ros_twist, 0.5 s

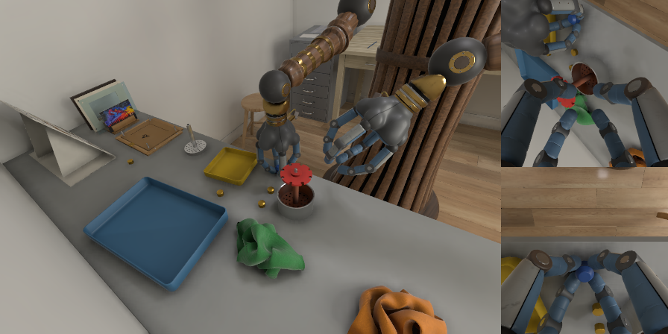R 621 -138 18, 0 0 -100, 57 82 0, 21, tips 0 -20 178, 21 0 178, 0 20 179, -20 0 179. L 618 58 161, 47 -47 -75, -84 2 -54, 41, tips 0 31 179, 30 0 179, 0 -30 179, -30 0 178. Camera 1059 283 564, -46 -60 -66, -73 68 -12

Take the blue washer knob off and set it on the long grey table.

right_twist: {linear: {x: 0.001, y: 0.000, z: 0.000}, angular: {x: 0.00, y: 0.00, z: 0.00}}
right_gripper: {position: 0.047}
right_thumb: {thumb_x: 0.000, thumb_y: -0.025, thumb_z: 0.002}
right_index: {index_x: 0.024, index_y: 0.000, index_z: 0.002}
right_middle: {middle_x: 0.000, middle_y: 0.031, middle_z: 0.001}
right_ring: {ring_x: -0.031, ring_y: 0.000, ring_z: 0.001}
left_twist: {linear: {x: 0.046, y: -0.033, z: 0.022}, angular: {x: 0.39, y: 0.16, z: -0.43}}
left_gripper: {position: 0.103}
left_thumb: {thumb_x: 0.000, thumb_y: 0.049, thumb_z: -0.001}
left_index: {index_x: 0.049, index_y: 0.000, index_z: 0.000}
left_middle: {middle_x: 0.000, middle_y: -0.049, middle_z: 0.000}
left_ring: {ring_x: -0.050, ring_y: 0.000, ring_z: 0.000}
